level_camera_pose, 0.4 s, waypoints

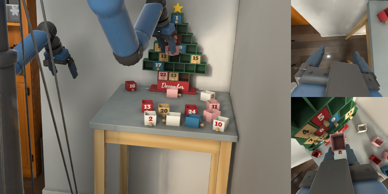R 109 280 1600, 29 88 37, 78 1 -63, 40. L -336 396 1578, 19 87 46, 92 0 -39, 94. Base. Camera 1259, 1 30 95, 100 -4 0
R527570650529588537578501437040 L416599644519587546592500461094 B500500500

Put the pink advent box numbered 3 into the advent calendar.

R539550651508589546598500481034 L416599645
